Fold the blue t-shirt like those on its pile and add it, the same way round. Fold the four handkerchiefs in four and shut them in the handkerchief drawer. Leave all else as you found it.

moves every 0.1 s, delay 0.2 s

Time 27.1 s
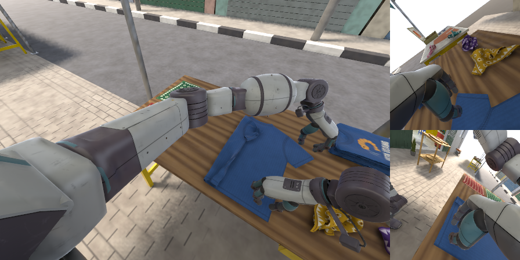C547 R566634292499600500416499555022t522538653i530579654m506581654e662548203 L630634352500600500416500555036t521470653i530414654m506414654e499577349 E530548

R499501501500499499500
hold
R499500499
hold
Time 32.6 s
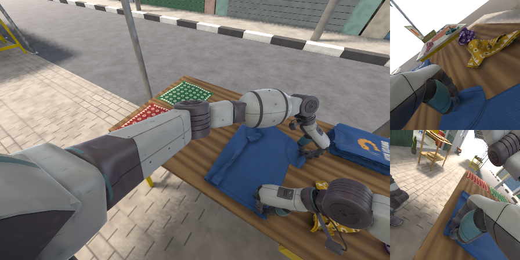C547 R566647293500600500416500555000t521545654i530564655m506563655e661555203 L630648352501600500416500555000t522447650i530429654m506434652e502585344 E530548

Lm500505498
hold
R500503500i493490495 Lt502481492i499517493
Li500518493
Ri494489495
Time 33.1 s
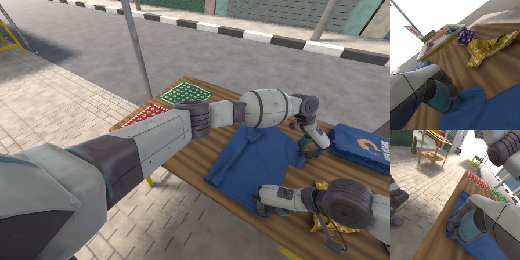C547 R566647293500600500416500555000t521549653i536556653m506563654e661555203 L630648351500600500416500555000t522447651i529429654m506435652e502585344 E530548

Ri498486494
Ri500485493
hold
hold
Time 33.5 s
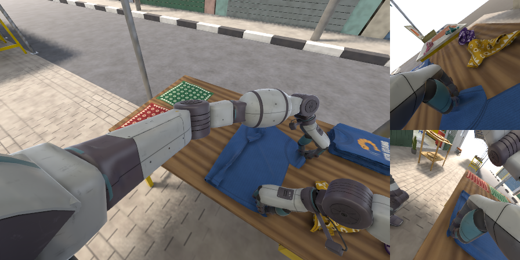C547 R566647293500600500416500555000t518549653i528559653m506563654e661555203 L630648352500600500416500555000t523447651i531429654m506436652e502585344 E530548

hold
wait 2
R499501501 L495494503
R498497502499500501500 L491484506500500501500
R497495502 L489475509
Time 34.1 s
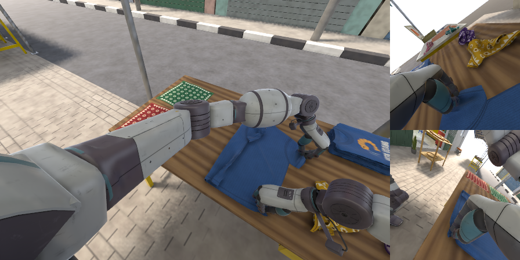C547 R566647293500600500416500555000t516548653i526559653m506564655e661555203 L630648352500600500416500555000t523447651i531429654m506436652e502585344 E530548

R496493502 L488473508
R496493502 L486474509
R496493503 L486477509
L491487506
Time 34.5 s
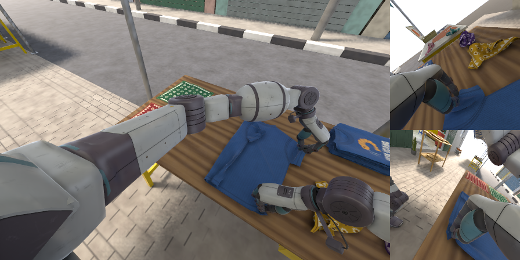C548 R565645293499600500416500555000t516548653i526558653m506564655e661554203 L626640354500600500416500555000t523447651i531429655m506436652e497582347 E530548

R499499501
L500501500
hold
hold
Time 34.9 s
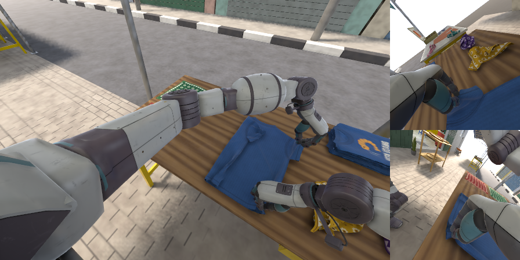C548 R564643294500600499416500555000t516548653i526558653m506564655e661554205 L622633357500600500416500555000t523447651i531429655m506436652e493580350 E530548

hold
hold
L499501500
Le498497502
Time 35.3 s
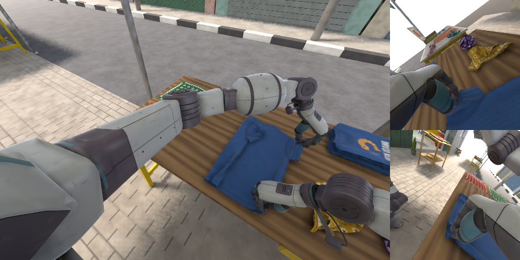C548 R564643294499600500416500555000t516548653i526558653m506564655e661554205 L622633357500600500416500555000t523447651i531429655m506436652e493580350 E530548

hold
hold
hold
hold
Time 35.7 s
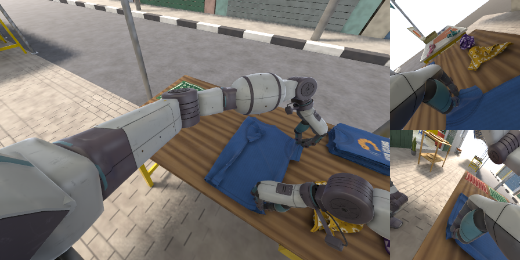C548 R564643294499600500416500555000t516548653i526558653m506564655e661554205 L621633357500600500416500555000t523447651i531429655m506436652e492579350 E530548

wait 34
R497496501 L493489505
R495492502501500499500 L486479509500499500500
R493491504 L481476514
R493493504 L478482513
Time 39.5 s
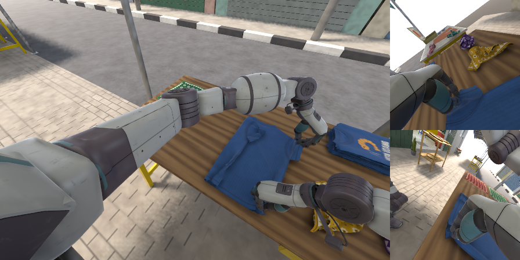C548 R563642294499600499416500555000t516548653i526558653m506565655e661554205 L620632357499600500416499555000t523447651i531429655m506436652e491579351 E530548

R494495504 L477486514
R494496504 L478489515
R494497504 L477491515e480494508
R493497505 L476494516e479495507
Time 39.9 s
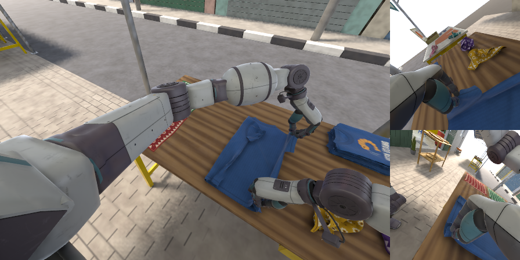C548 R561639296500600500416500555000t516548653i526558653m506565655e661553208 L612624363500600501416500554000t523447651i531429655m506436652e483576355 E530548

R493498505 L476496516e480497506
R493499505 L476499516e481500504
R494500504 L477503516e481501503
R494500504 L477506515e482502502
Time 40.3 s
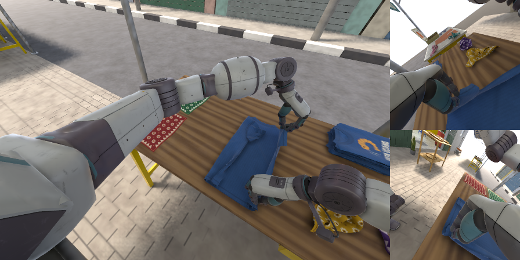C548 R558638298500600500416500554000t516548653i526558653m506565655e660554211 L602621369500600500416500554000t523447651i531429655m506436652e474574358 E530548

R494501504 L477509514e482504502
R493502504 L479510514e483504501
R494503504 L480513514e485505500
R495503504 L481514513e486505500
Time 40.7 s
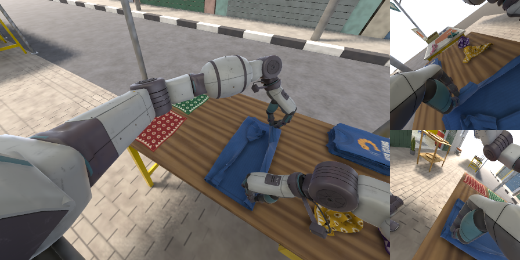C548 R555638299500600500416500555000t516548653i526558653m506565655e659554215 L592623376500600500416500554000t523447651i531429655m506436652e466575359 E530548

R495504503 L482518512
R495505502 L483520511
R496505503 L486520510
R496505502e498500507 L487522509
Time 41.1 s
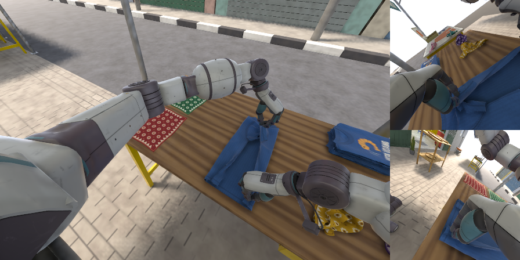C548 R553639301500600500416500555000t516548653i526558653m506565655e659556218 L584629381500600500416500554000t523447651i531429655m506436652e460578358 E530548

R497506501 L488524507
R498505501 L490523506
R498504501 L495514503
L499505501
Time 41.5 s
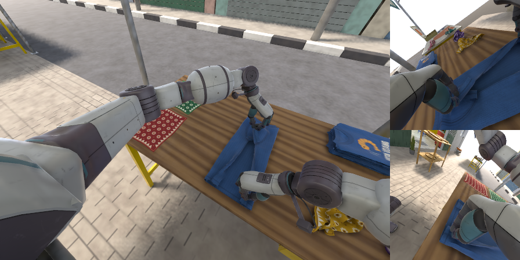C548 R551642302500600500416500555000t516548653i526558653m506565655e658557220 L578638385500600500416500554000t523447651i531429655m506436652e457582357 E530548

R500500500
L500500500
hold
hold
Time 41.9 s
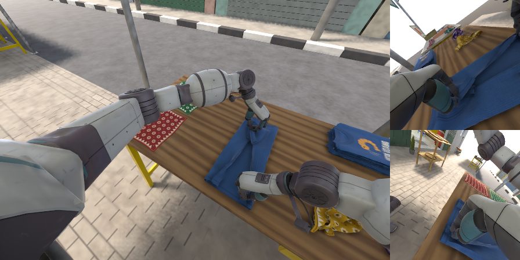C548 R551642302500600500416500555000t516548653i526558653m506565655e658557221 L577642386500600500416500554000t523447651i531429655m506436652e456583356 E530548

hold
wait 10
L510486493500501500500
L521472486e513488504
L531464480e519484504
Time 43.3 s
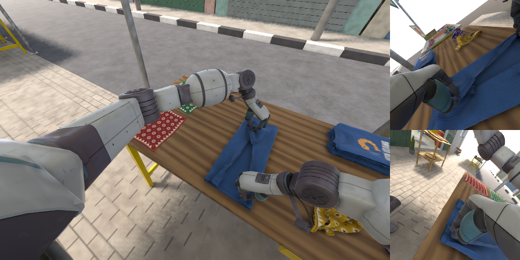C548 R551642302500600500416500555000t516548653i526558653m506565655e658557221 L577642386500600500416500554000t523447651i531429655m506436652e456583356 E530548

L533468478500500500500e523486503
L535473477e526489501
L535481478e528492499
L535490477e529496496
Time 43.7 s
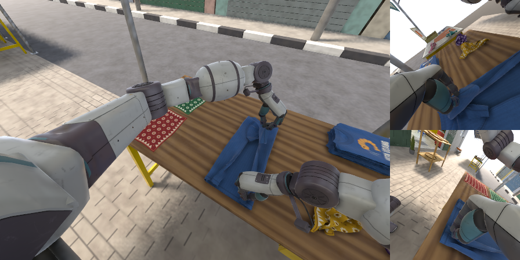C548 R551642302500600500416500555000t516548653i526558653m506565655e658557221 L590628378500600500416500555000t523447651i531429655m506436652e463578358 E530548

L534496478e528498495
L527501483
L519504488
L514505491
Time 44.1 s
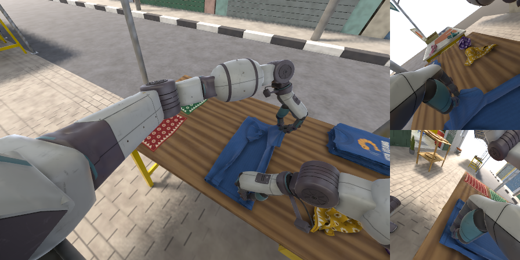C548 R551643302500600500416500555000t516548653i526558653m506565655e658557221 L604624368500600500416500555000t523447651i531429655m506436652e475576357 E530548

L512505492
L508503495
hold
L500500500
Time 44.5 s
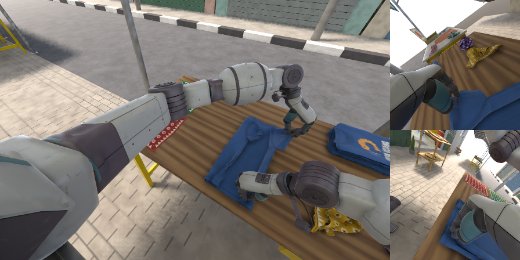C548 R551642302500600500416500555000t516548653i526558653m506565655e658557221 L610626364500600500416500555000t523447651i531429655m506436652e482577355 E530548

hold
hold
hold
hold
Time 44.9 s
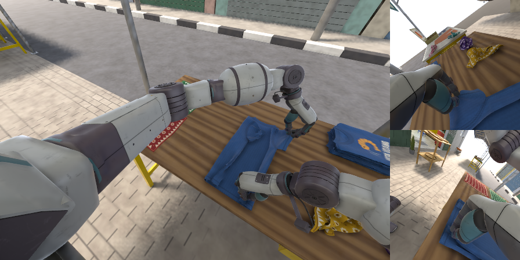C548 R551642302500600500416500555000t516548653i526558653m506565655e658557221 L610626364500600500416500555000t523447651i531429655m506436652e482577355 E530548

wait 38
L511497492
L521494485
L527495481
L525500484e521496494
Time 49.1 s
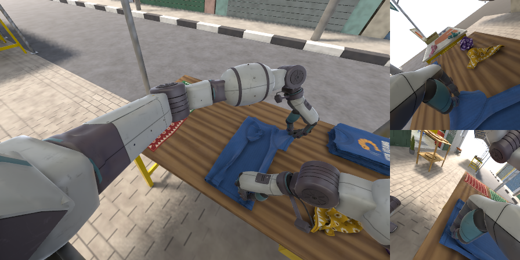C548 R551642302500600500416500555000t516548653i526558653m506565655e658557221 L613625362500600500416500555000t523447651i531429655m506436652e484577354 E530548

L520506487e517499494
L514511491e512503494
L509516495e508507494
L506516497e505508494
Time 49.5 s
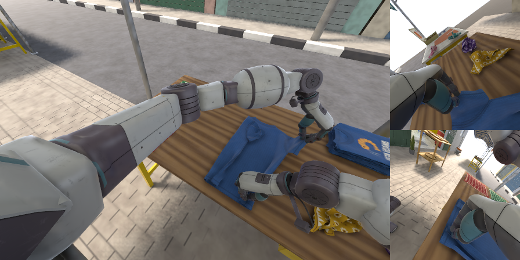C548 R551642302500600500416500555000t516548653i526558653m506565655e658557221 L622626356500600500416500555000t523447651i531429655m506436652e492575352 E530548

L503511498e502505497
L501504499500500499500
hold
hold
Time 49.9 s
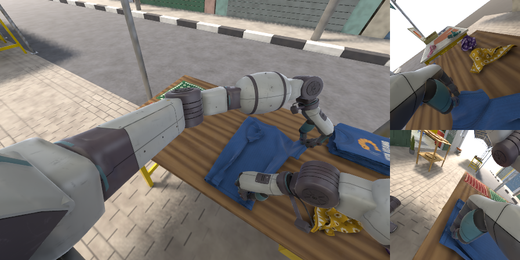C548 R551642302500600500416500555000t516548653i526558653m506565655e658557221 L625631355500600500416500555000t523447651i531429655m506436652e495578349 E530548

hold
hold
L489497507
L478494514
L471492520
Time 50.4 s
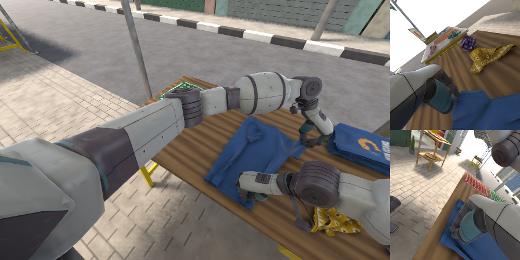C548 R551642302500600500416500555000t516548653i526558653m506565655e658557221 L625631355501600500416501555000t523447651i531429655m506436652e495578350 E530548

L470493520
L469495520e474496510
L470498518
L470502519
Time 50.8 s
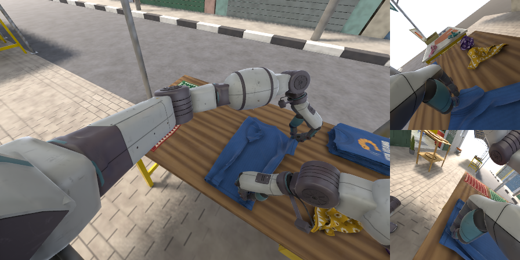C548 R551642302500600500416500555000t516548653i526558653m506565655e658557221 L614629362501600500416501555000t523447651i531429655m506436652e485578353 E530548

L470509519
L470514520
R500500500 L472518518
L475520516500500501500e482505501
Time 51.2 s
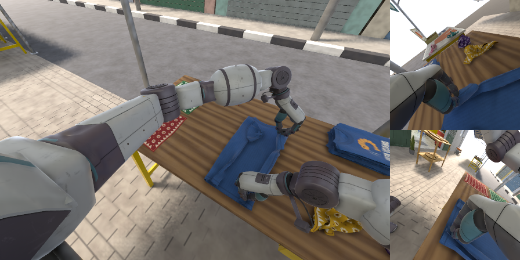C548 R551643302500600500416500555000t516548653i526558653m506565655e658557221 L601630370501600500416501555000t523447651i531429655m506436652e474579356 E530548

L478520515e484504501
L481519512
L485517510
L492508506
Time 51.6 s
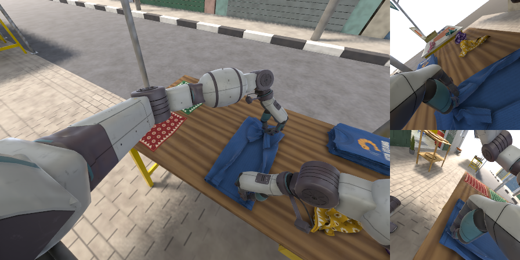C548 R551642302500600500416500555000t516548653i526558653m506565655e658557221 L591637377501600500416500555000t523447651i531429655m506436652e466582356 E530548

L497503502
hold
hold
hold
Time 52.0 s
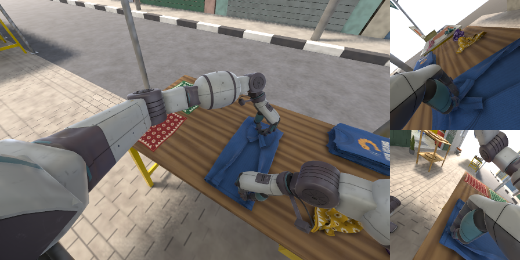C548 R551642302500600500416500555000t516548653i526558653m506565655e658557221 L586642379500600500416500555000t523447651i531429655m506436652e463583356 E530548

hold
R496500503 L496500503
R492500505t508528489i502486494 L493500505500500501500
R492500505t507521492i503492496m500493496 L493500505t500487495i498513495m500501500
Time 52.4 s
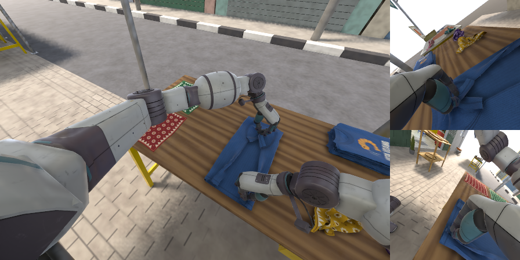C548 R551642302500600500416500555000t516548653i526558653m506565655e658557221 L586642379500600500416500555000t523447651i531429655m506436652e463583356 E530548

R495500504t505511497i501500499m500497498 L495500504t499499499i499505498m500496501
R497499503500500501500t503498500i499509501m500505499 L496499503t498511502i499497500m500489502
R497499502t503499501i500507502m500502500 L496499502t499509502i500499500m500493502
R496499502t504495501i500509501m500506500 L496499502t499513503i500495501m500492502
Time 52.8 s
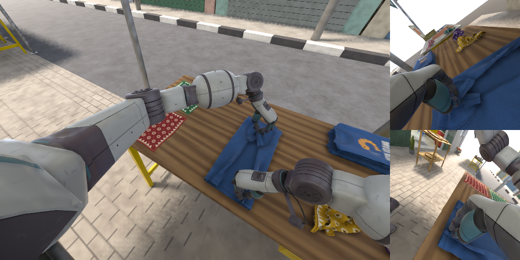C548 R548642304500600500416500555000t518550653i530560653m506565655e657558224 L584642381500600500416500555000t522448651i530429654m506434653e462583356 E530548

R496499503t503498500i500505500m500502500 L496500502t500505501i500497500m500498501
R496499503t501495500i500506500m500505500 L496500503t500506500i500495500m500495500
R497500502t500493500i500508500m500506500 L497500503t500506500i500493500m500493500
R498500501t499490500i500510500m500510500 L498499501t500508500i500492500m500492500
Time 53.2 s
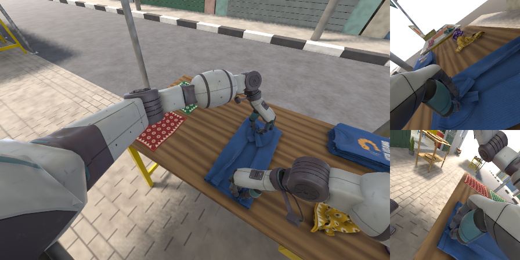C548 R547642305499600500416500554002t522547653i530569654m506570654e656559226 L582641382499600500416499555014t521459654i530426655m506425655e460583356 E530548

Rt499489500i500511500m500511500 Lm500494500
R500499500t500492500 L500499500
R500498500 L500498501
R499490501 L499490501
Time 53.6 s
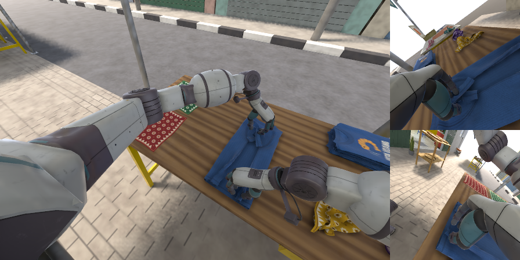C548 R546642305499600500416500554025t521536653i530581654m506581654e656559227 L581641383499600500416499555029t521467653i530418654m506417654e459583356 E530548

R498481502 L498481501
R497471502e501482505 L497470502e495485506
R497467501 L497467502e495483506
R498476501 L498476502
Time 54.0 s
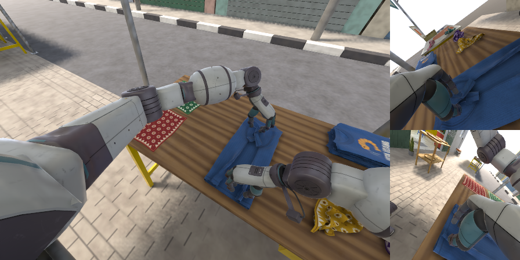C548 R545636306499600500416499554030t521533653i530583654m506583654e656557227 L581636383500600500416500555030t521467653i530417654m506417654e459582357 E530548

L499492500
R500501500499500500500
hold
hold
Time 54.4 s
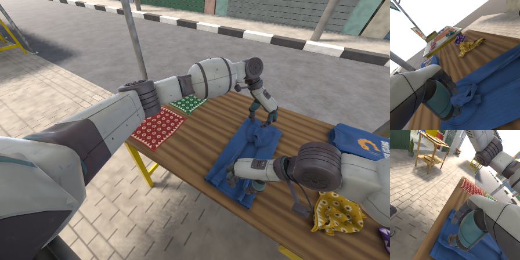C548 R545629306500600500416499554030t522533653i530583654m506583654e657552228 L580628384499600500416499555030t521467653i530417654m506417654e458577359 E530548

hold
hold
L500499499
hold
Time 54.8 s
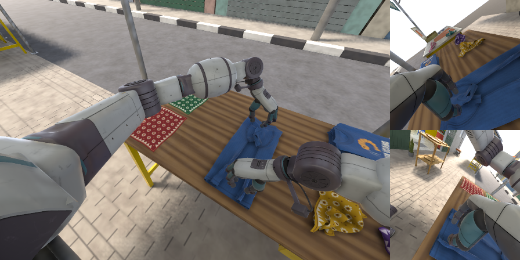C548 R545629306500600500416500554030t522533653i530583654m506583654e657552228 L580628384499600500416499555030t521467653i530417654m506417654e458577359 E530548

L500500500
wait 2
E491503
E467509
E435517
E408524
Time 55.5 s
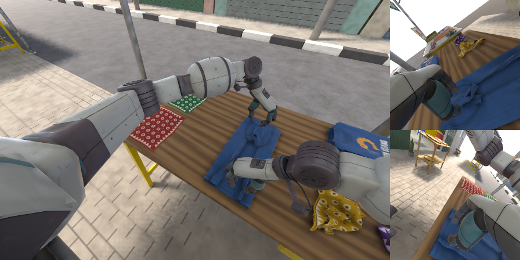C548 R543629307500600500415500553030t522533653i530583654m506583654e657552231 L578628385499600500415499553030t521467653i530417654m506417654e455577358 E529548

E399527
E411524
E441516
hold
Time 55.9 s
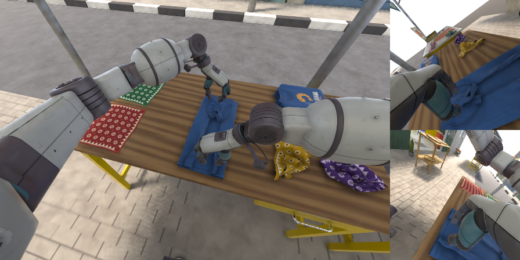C553 R515627317500600500402500520030t522533653i530583654m506583654e648550285 L520626402499600500402499520030t521467653i530417654m506417654e415575335 E509554

hold
hold
hold
hold
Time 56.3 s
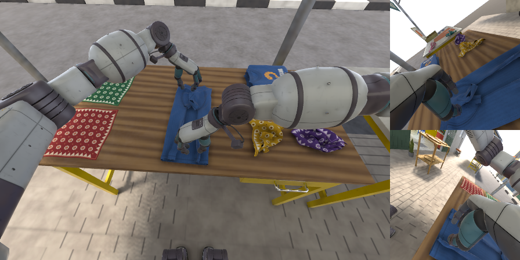C556 R502627319500600500400500505030t522533653i530583654m506583654e639549307 L494626403499600500400499505030t521467653i530417654m506417654e401575321 E500556

hold
R508499516500507500500t500499500i500501500m500501500 L495500504500494500500t500501500i500498500m500499500
R516498532500513500500t500497500i500503500m500503500 L490500507500488499500t500503500i500497500m500497500
R520498540500517500500 L487500509500485499500
R519498539500517500500 L487500508500485500500
R520498539500517499500e509497491 L487500508500485500500
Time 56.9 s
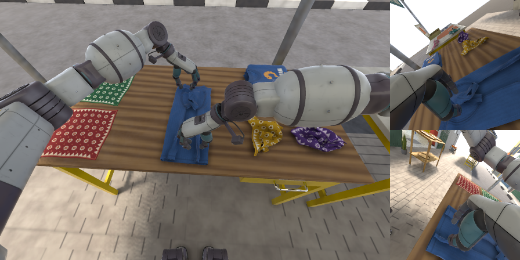C556 R506626325500600500401500514032t521532653i530584654m506584654e641549305 L492626405500600500400500497032t521468653i530416654m506416654e399575319 E500556

R519497539501516499500e508496493 L487500508500485500500
R519497540501516500500e506497494 L486500509501485500500
R519498539501517500500e505499495 L487500508501485500500
R520498539501517500500e504500496 L488500508501485499500e487496493
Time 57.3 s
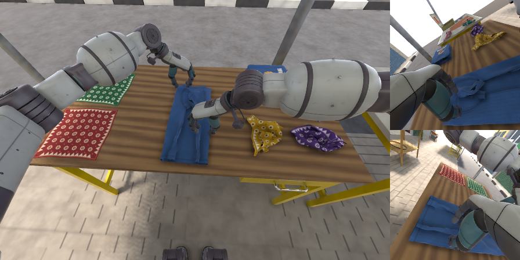C556 R514625341500600499407500538035t521530653i530586654m506586654e645549301 L487626408500600499403500475036t521470653i530414654m506414654e393575317 E500556

R519498539501517499500e502500498 L488500508500485499500
R519498539501517499500e501500499 L488499508500486500500
R519498539501516500500e500501500 L487500508501486500500
R519498539501516500500e499501501 L487500509501485500500
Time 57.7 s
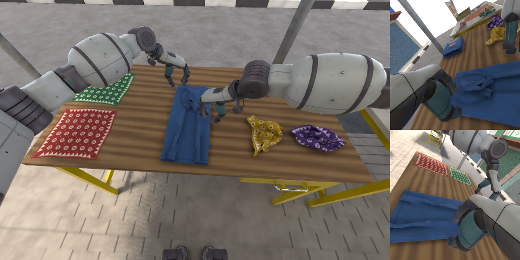C556 R522624358500600499419500559035t521530653i530586654m506586654e646548300 L482626412501600499411500455036t521470653i530414654m506414654e388574314 E500556

R517499539501517499500e496502505 L488501508500485500500
R507501541501517499500e487504513 L495501508501484500500
R496506543501516499500e479508521 L501506507501483500500
R490508545501516499500e473509525 L506505507501483500500
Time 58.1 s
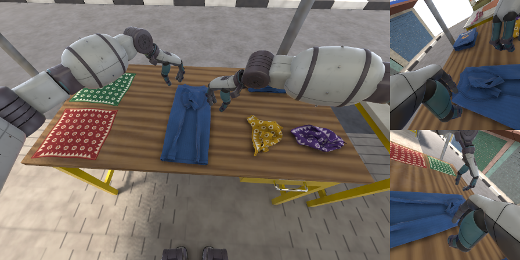C556 R530623374500600499436500577035t521530653i530586654m506586654e645548300 L477625416501600500423500437036t521470653i530414654m506414654e385572312 E500556

R489510545501517499500e471511525 L506507506500483500500
R489508545501517500500e470510524 L506505507500483500500
R489508544501516500500e468510524 L505506506500483500500
R489509544501516499500e467509523 L506507506501483500500
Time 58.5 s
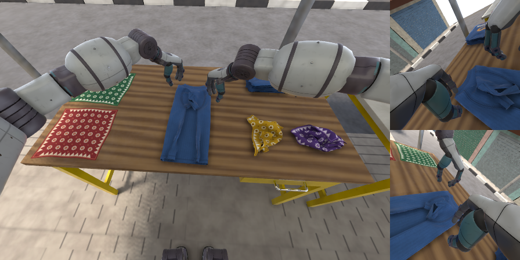C556 R527626393500600499456501590035t521530653i530586654m506586654e635552310 L478628418501600500441500420036t521470653i530414654m506414654e386573312 E500556

R489510543502515499500e466509522 L506508506501485501500
R487519532502510499500e470512517 L508517505500490501500
R487526520 L508523505
R491520509 L506517503
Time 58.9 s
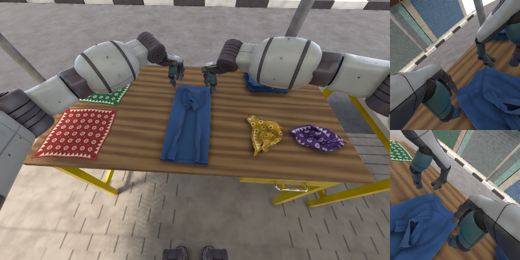C556 R523630411500600499478501597035t521530653i530586654m506586654e622555319 L480630421501600500461500408036t521470653i530414654m506414654e389576314 E500556

R496508503501500500500 L502506501
hold
hold
hold
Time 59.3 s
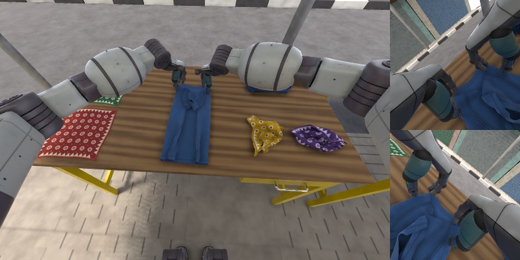C556 R520637417500600499481501598036t521530653i530586654m506586654e615560322 L482637422500600500465500406036t521470653i530414654m506414654e393579314 E500556

hold
L500501501
L500501501
R500500500
